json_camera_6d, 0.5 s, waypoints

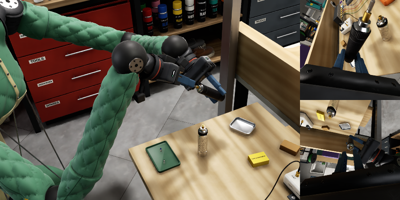R 106 -49 940, 75 25 61, -59 -17 79, 18. L 211 -13 1028, 62 74 -26, -59 66 46, 27. Camera 778, -9 -78 -62
{"right": {"position": [0.106, -0.049, 0.940], "rotation": [-0.301, 0.953, -0.024, -0.587, -0.165, 0.793], "gripper": 0.018}, "left": {"position": [0.211, -0.013, 1.028], "rotation": [-0.508, 0.135, -0.850, -0.593, 0.661, 0.459], "gripper": 0.027}}

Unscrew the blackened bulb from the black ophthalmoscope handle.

{"right": {"position": [0.117, -0.044, 0.952], "rotation": [-0.365, 0.929, 0.066, -0.549, -0.271, 0.791], "gripper": 0.015}, "left": {"position": [0.211, -0.013, 1.028], "rotation": [-0.508, 0.134, -0.851, -0.594, 0.661, 0.459], "gripper": 0.000}}
